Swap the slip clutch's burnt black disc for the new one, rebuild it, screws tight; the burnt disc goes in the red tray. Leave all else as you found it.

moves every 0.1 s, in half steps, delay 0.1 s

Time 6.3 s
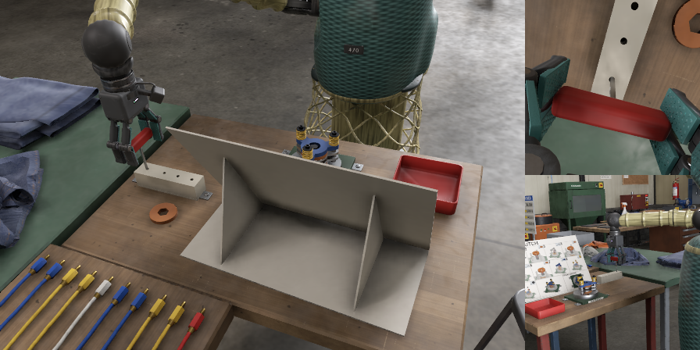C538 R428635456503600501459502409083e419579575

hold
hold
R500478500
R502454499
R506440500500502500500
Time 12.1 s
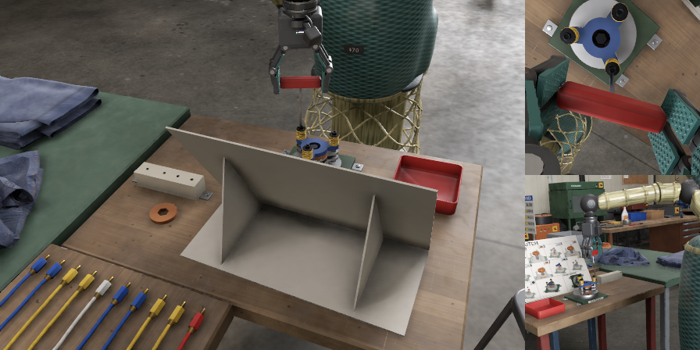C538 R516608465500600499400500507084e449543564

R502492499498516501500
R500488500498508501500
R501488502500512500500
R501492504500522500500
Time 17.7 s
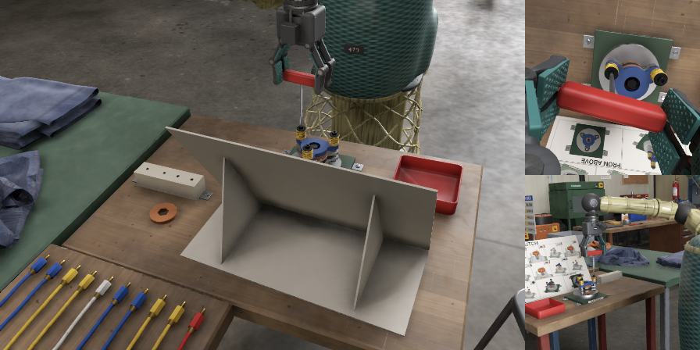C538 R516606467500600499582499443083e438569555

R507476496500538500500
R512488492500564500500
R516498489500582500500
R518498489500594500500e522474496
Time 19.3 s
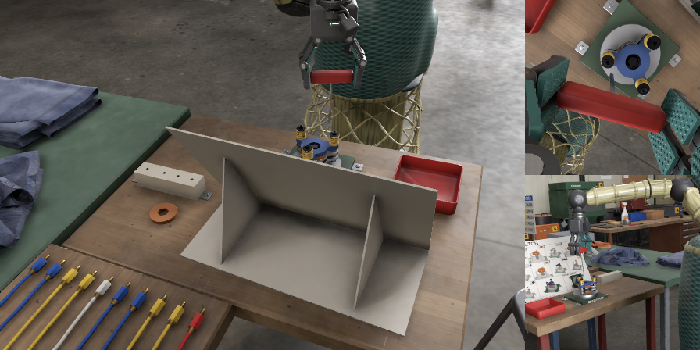C538 R532603458500600500402500519083e463538556

R507506496498544501500
R504514499500522500500
R502516499500508500500
hold
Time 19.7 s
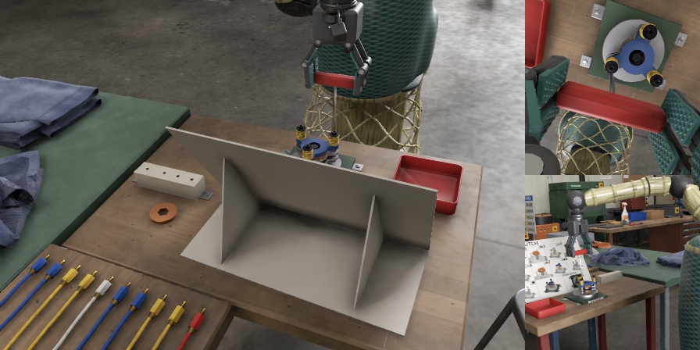C538 R532605457500600499409500540083e466536556

R500500500500500500500
hold
hold
R501502496
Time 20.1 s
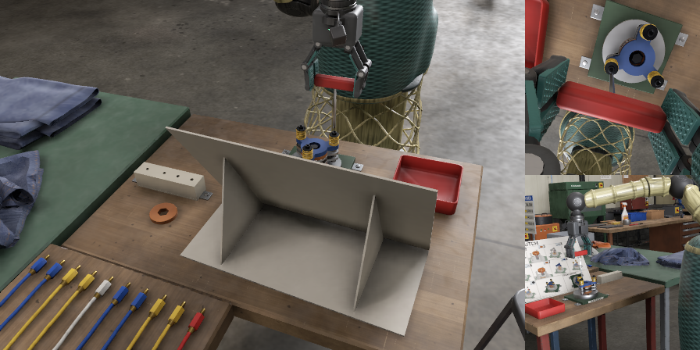C538 R532606457500600499409500541083e466536556

R499502490500496500500
R499504490
R501504496
R502502501
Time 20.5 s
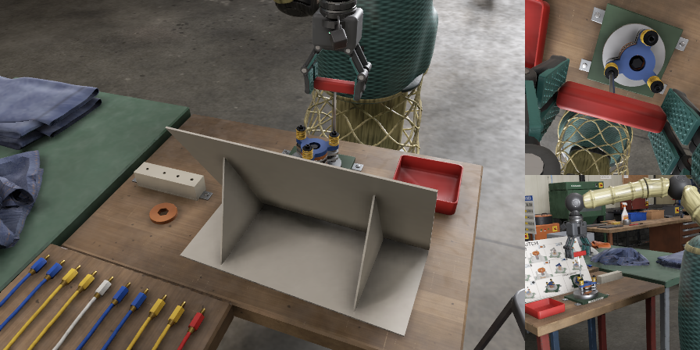C538 R532607455500600499408500539083e466538555

R501502502
R501504502
R501504502
R501502502
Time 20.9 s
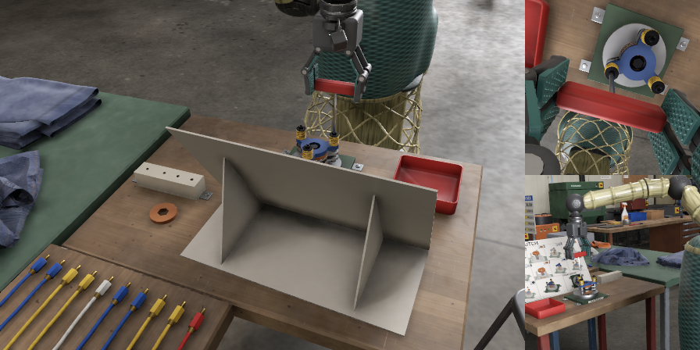C538 R532607456500600499408500539083e466538555

R500502500
R500504500502498499500
R502502499502494499500
R502500501500484500500
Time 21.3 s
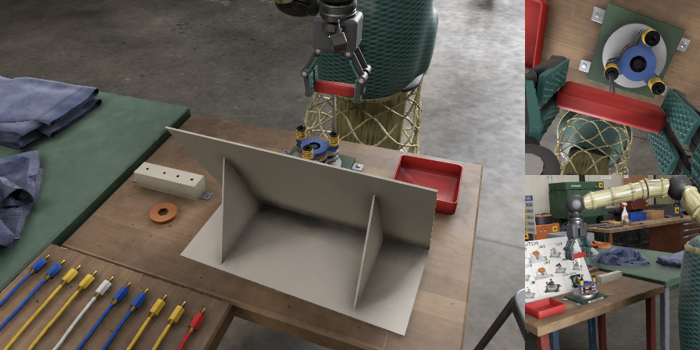C538 R532608455500600499407500537083e466538554

R504500501500470500500
R504500501502462499500
R504500499502458499500
R502500499499468498500
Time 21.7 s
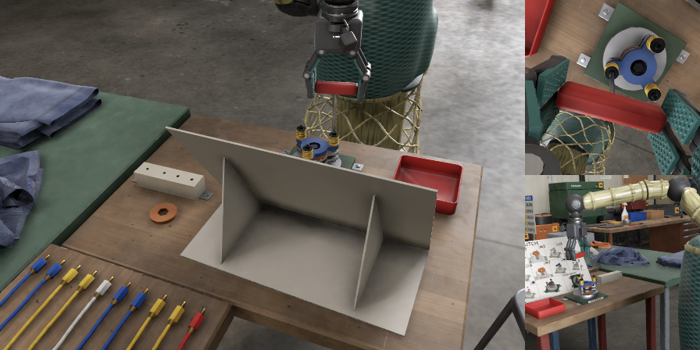C538 R533608456499600500401499511084e464541553

R502500499499484498500
hold
hold
R502500499499472498500
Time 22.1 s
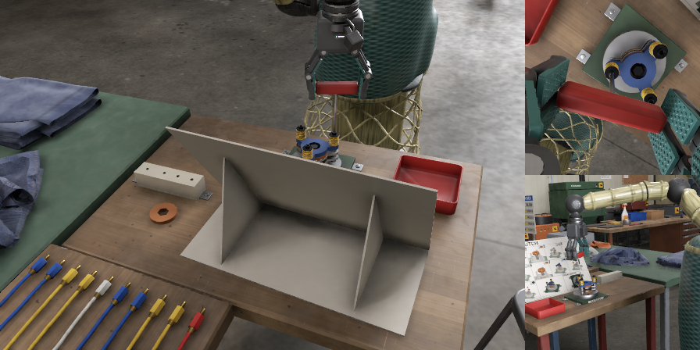C538 R533608456499600499400499508084e464541553

R504500499499446498500
R506500500501420498500
R507500502501400498500
R507500504501390498500
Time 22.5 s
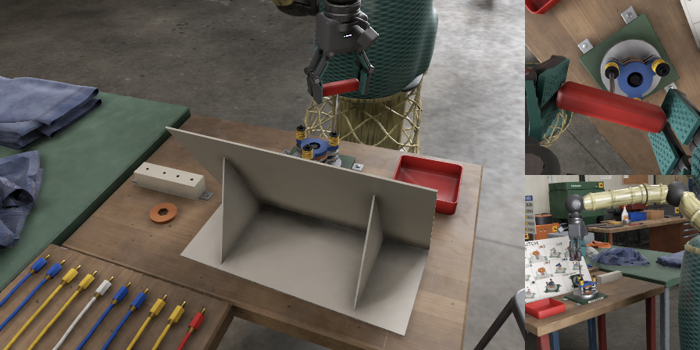C538 R534608456499600499417499445084e460547550

R507500504501388498500
R506500507501390498500
R504500507501390498500
R502500508501392498500
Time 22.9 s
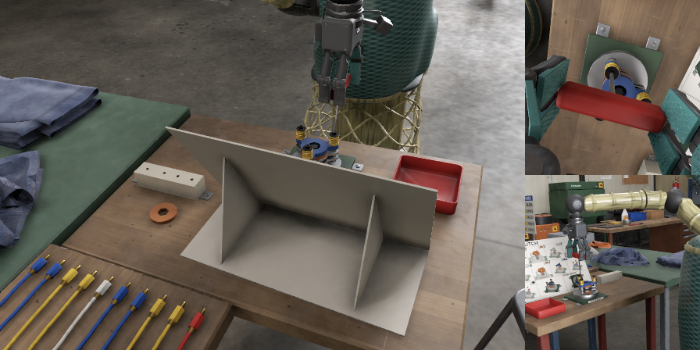C538 R535608457499600499475499403084e456556547

R502500508501394498500
R500500508502396499500
R500500506502396499500
R497500505502396499500
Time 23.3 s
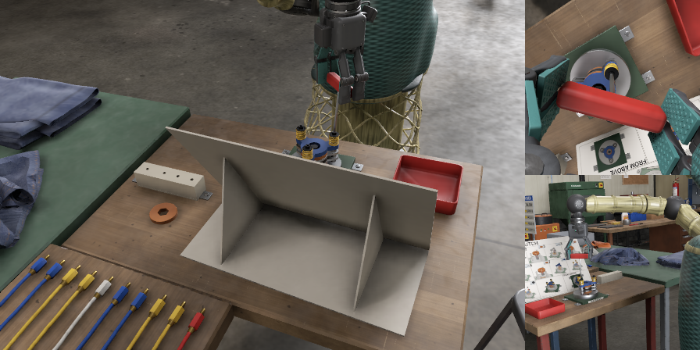C538 R534608459500600499552499415084e452564545

R497500505502396499500
R497500503500426500500
R501500502499470498500
R502500499499494498500
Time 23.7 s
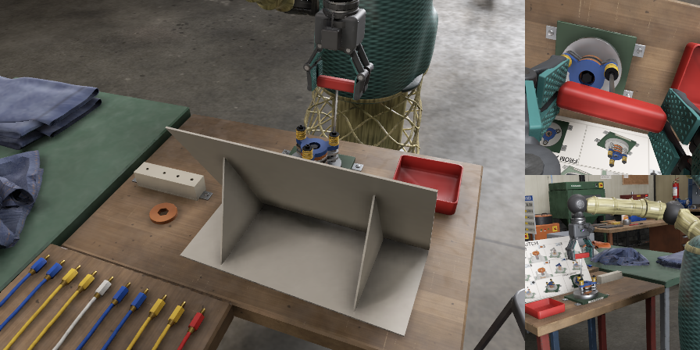C538 R533608459500600499588500453083e450568544

R502500499
hold
R502500499499508498500
R502500499499516498500
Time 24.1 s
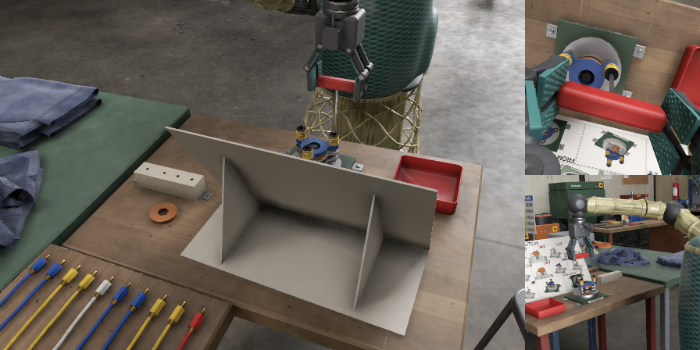C538 R533608459500600499587500451083e451568544

R502498499500514500500
R500494500500508500500
R500484500499510498500e500498500
R498474499499518498500e501492504
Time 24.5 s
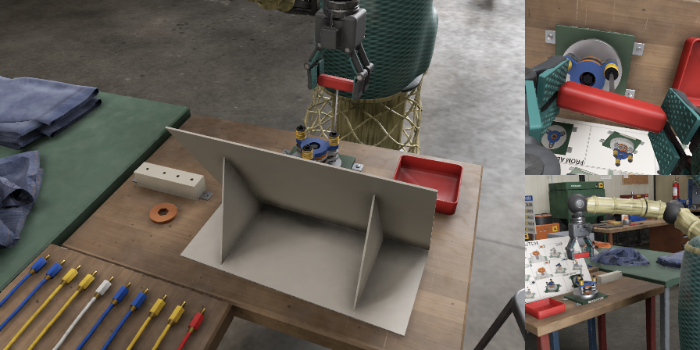C538 R534606459500600499583500444083e451567544

R492478494500540500500e505484505
R489490491501566502500
R484498486500586500500
R481498484500596500500
